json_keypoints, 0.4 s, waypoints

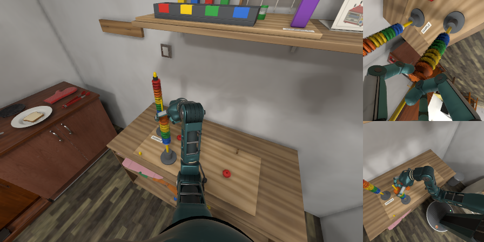R 508 285 378, 9 62 -78, -96 -14 -22, 48, tips 0 -30 141, -19 -11 99, -39 23 153. Base. Head 23 45. Camera 104 33 831, 65 28 -70, 40 -92 0
{"arm": {"points": [496.9, 210.5, 471.8, 540.5, 289.6, 385.9, 475.1, 280.1, 370.7], "thumb": [0.0, -30.1, 141.1], "index": [-18.6, -10.8, 99.2], "middle": [-39.0, 22.5, 153.4]}, "base": [0.0, 0.0, 0.000], "head": [0.408, 0.780]}

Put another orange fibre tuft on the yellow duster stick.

{"arm": {"points": [494.2, 210.5, 462.8, 532.7, 287.5, 375.1, 481.6, 281.5, 363.3], "thumb": [0.0, -27.3, 139.8], "index": [-18.3, -11.1, 99.2], "middle": [-33.0, 18.5, 152.6]}, "base": [0.0, 0.0, 0.001], "head": [0.407, 0.789]}
